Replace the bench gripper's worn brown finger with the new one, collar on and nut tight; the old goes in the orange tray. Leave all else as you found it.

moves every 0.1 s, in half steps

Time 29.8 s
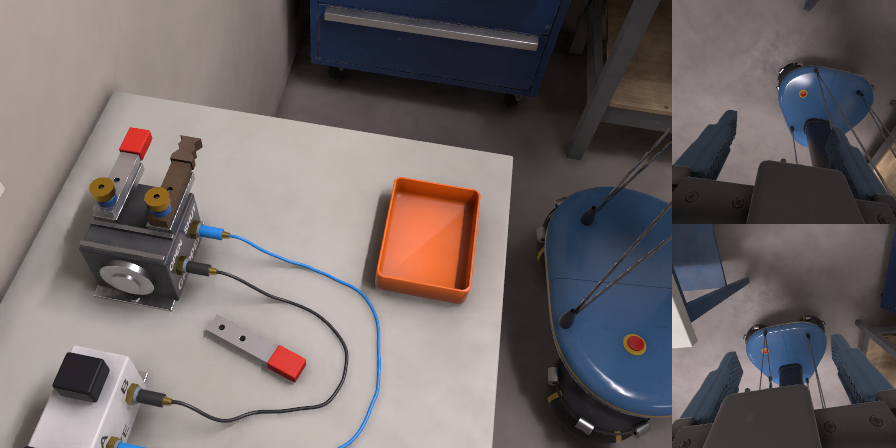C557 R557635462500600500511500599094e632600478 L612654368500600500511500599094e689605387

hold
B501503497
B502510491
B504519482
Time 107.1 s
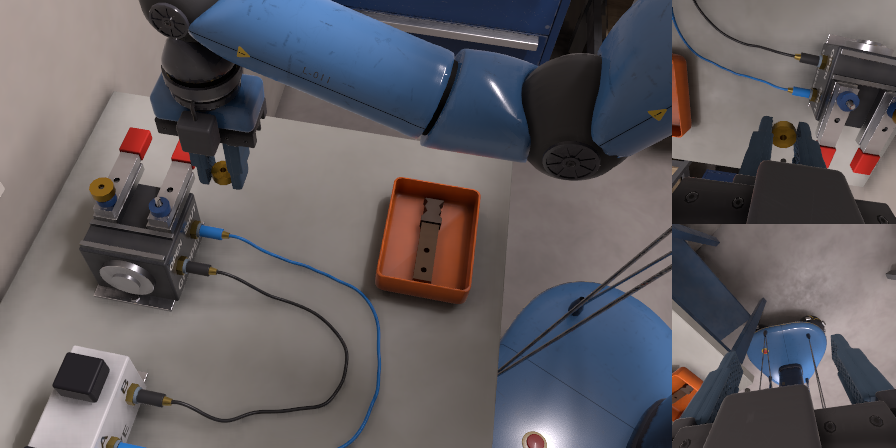C557 R545635456500600500562500579094e617600431 L472646366501600500402501521025e548599344

L402476472
L426492476
L452510486
L478518495
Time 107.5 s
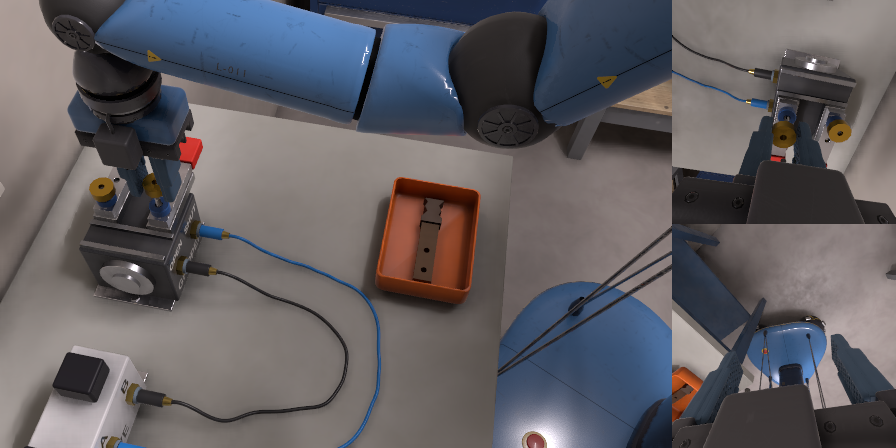C557 R545635456500600500562500579094e617600431 L455644361501600500402501521025e533589344

L495516498
hold
hold
hold
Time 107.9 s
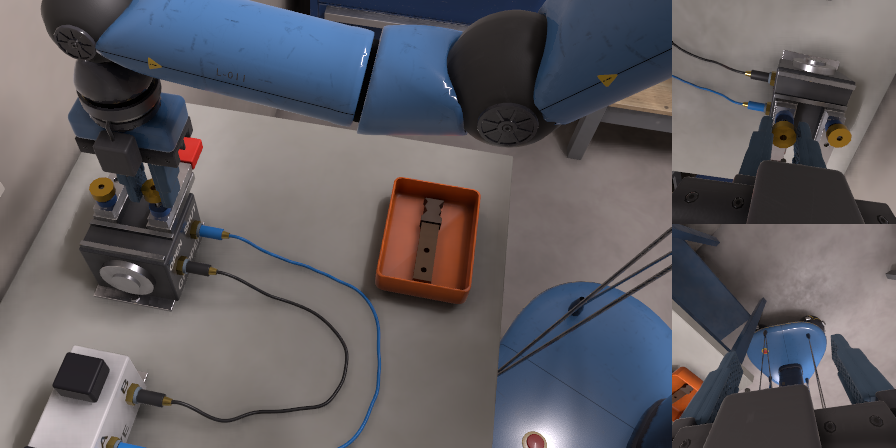C557 R545635456500600500562500579094e617600431 L455647361500600500402500521025e533589344

L500500500
hold
L498504501
L499506503
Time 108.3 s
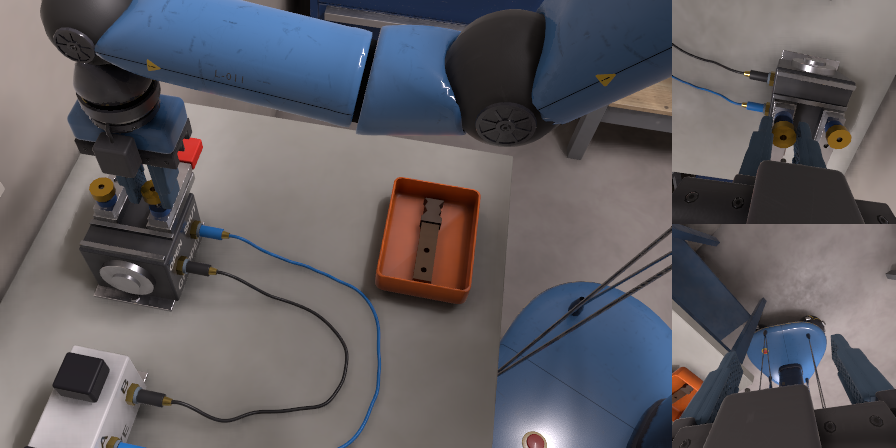C557 R545635456500600500562500579094e617600431 L454647361500600500402500521025e533589344

L501508502
L502510499
L502510499
L500510500
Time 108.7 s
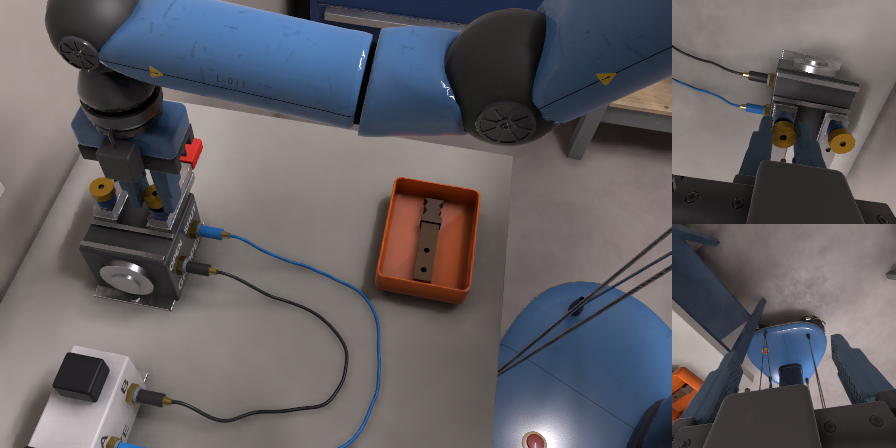C557 R545635456500600500562500579094e617600431 L454650361500600500402500521025e533589344

L500506500
hold
hold
L500502500501546502500
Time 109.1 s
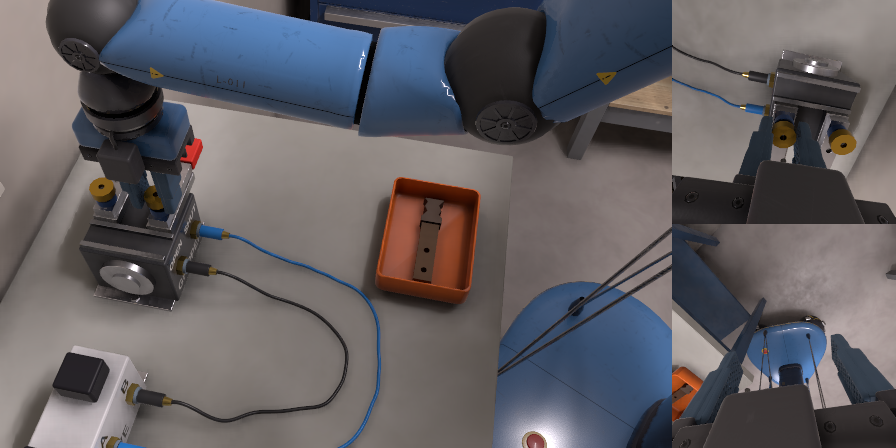C557 R545635456500600500562500579094e617600431 L455650361500600500403500526025e532589344

L500502500501592502500
L500502500500606500500
L500502500500606500500
L500502500500606500500
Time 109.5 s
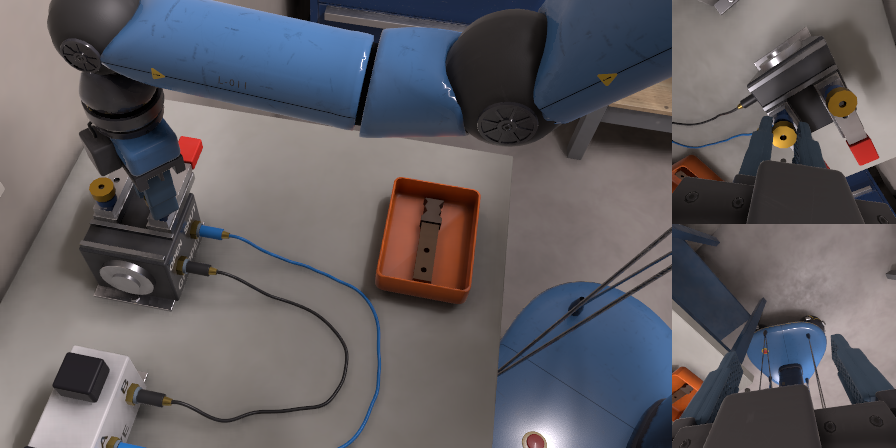C557 R545635456500600500562500579094e617600431 L454650361500600500452500588025e533589344

L500502500500606500500
L500502500500606500500
L500502500500606500500
L500502500500606500500
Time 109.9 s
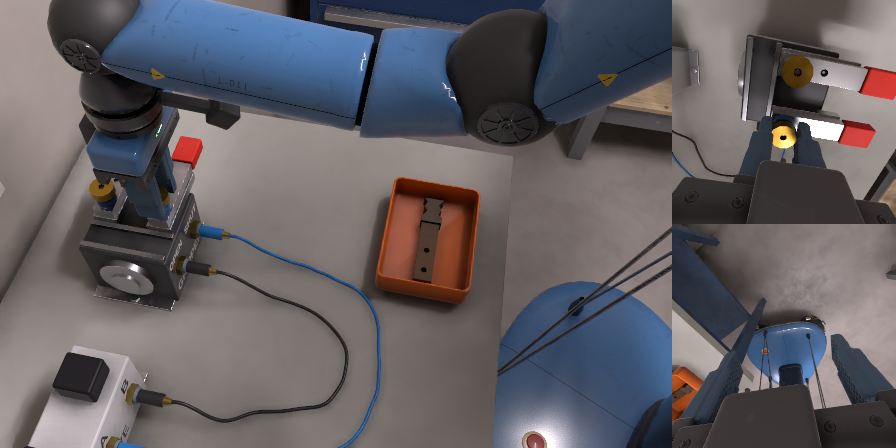C557 R545635456500600500562500579094e617600431 L454650361500600500531500595025e533589344

L499502498500606500500
L499502498500606500500
L499502498500606500500
L499502498500606500500
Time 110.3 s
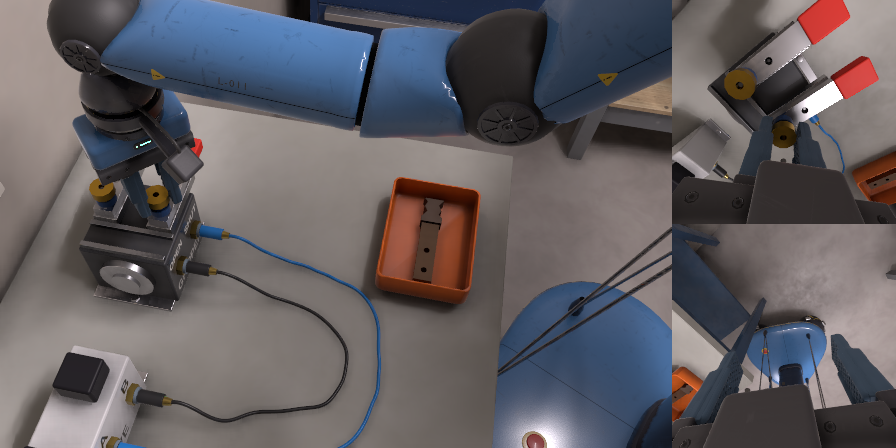C557 R545635456500600500562500579094e617600431 L454650361500600500591500542025e533589344

L499502498500606500500
L499502498500606500500
L499502498500606500500
L499502498500606500500
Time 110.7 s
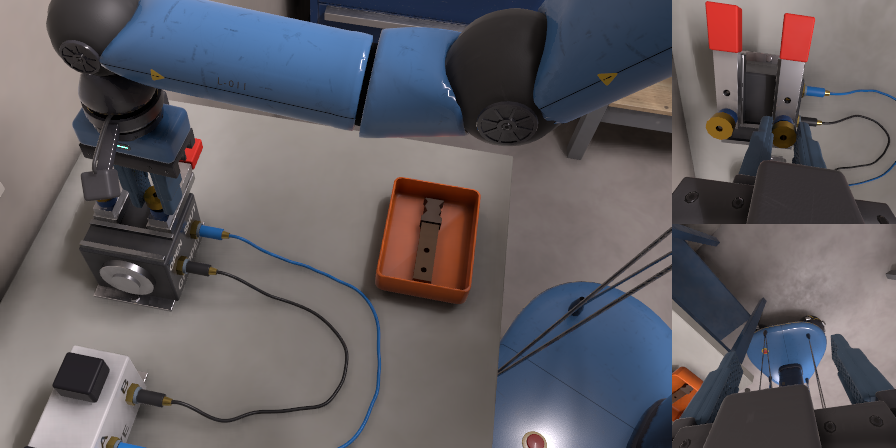C557 R545635456500600500562500579094e617600431 L455650361500600500596500473025e533589344

L499500498500606500500
L499500498500606500500
L499500498500606500500
L499500498500606500500
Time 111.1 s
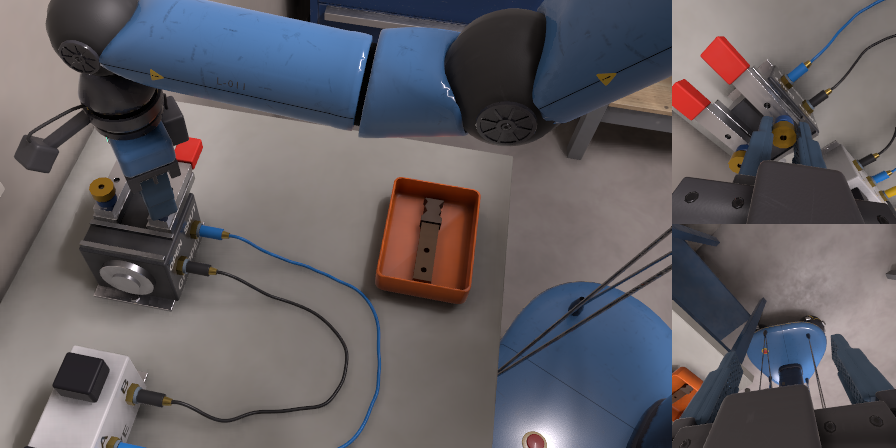C557 R545635456500600500562500579094e617600431 L455650361500600500545500411025e533589344

L499500498500598500515
L499500498500560500508
L499500498500520500500
hold
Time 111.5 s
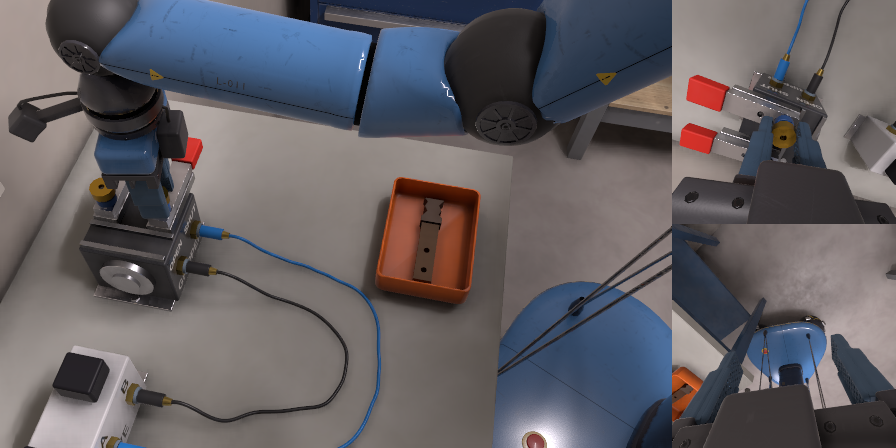C557 R545635456500600500562500579094e617600431 L455650361500600500499500400027e533589344

hold
L500500500
L500500500500492500500
L501500502500454500500
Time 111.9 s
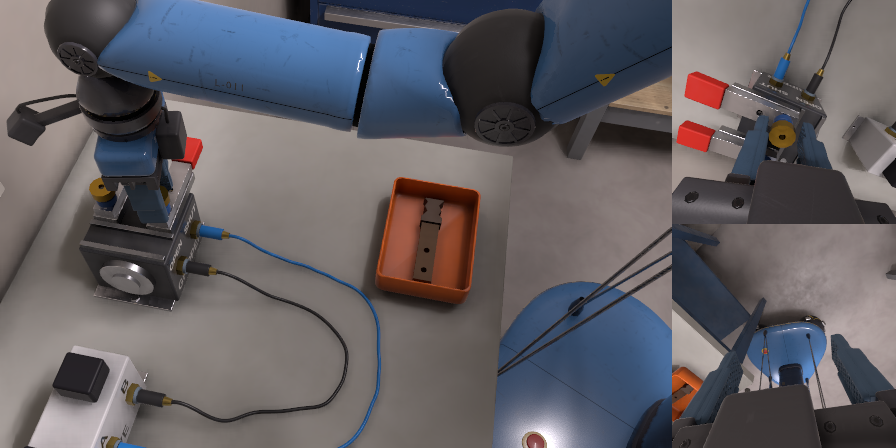C557 R545635456500600500562500579094e617600431 L454650361500600500502500400033e532589344

L501498502500412500500
L500498500500394500500
L502500499500392500500
L502500499500392500500
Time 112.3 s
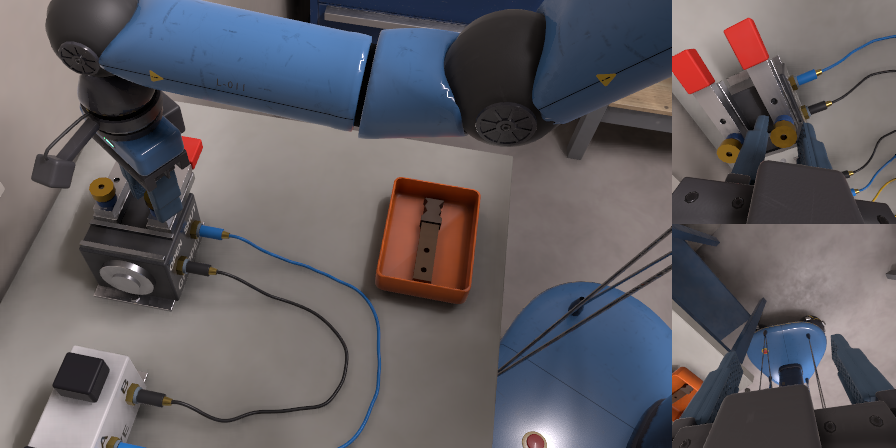C557 R545635456500600500562500579094e617600431 L454650361500600500570500428033e533589344

L500500500500392500500
L500500500500392500500
L500498500500392500500
L500498500500392500500
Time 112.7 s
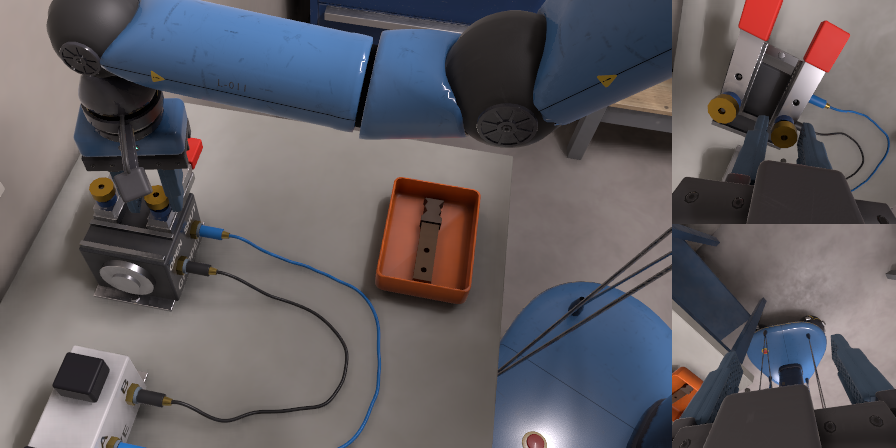C557 R545635456500600500562500579094e617600431 L454650361500600500599500514033e533589344

L500500500499392498500
L502500499499392498500
L502498499500392500500
L500500500500392500500
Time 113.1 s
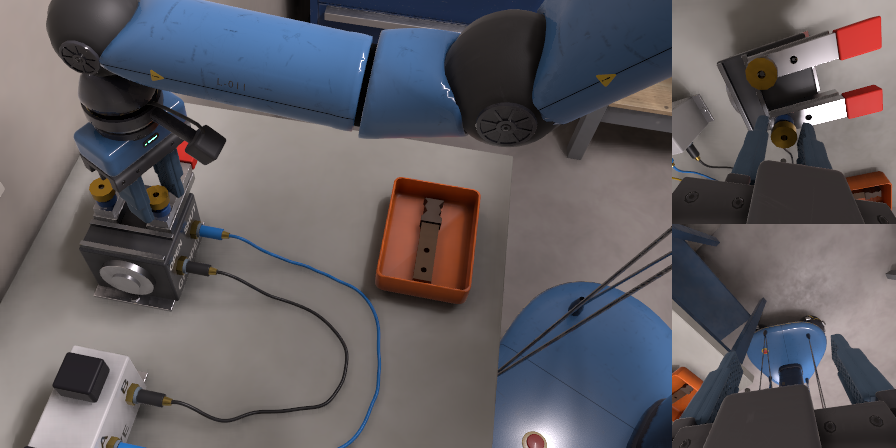C557 R545635456500600500562500579094e617600431 L454650361500600500556500583033e533589344

L500500500500392500500
L500498500500392500500
L502500499500392500500
L500500500500392500500
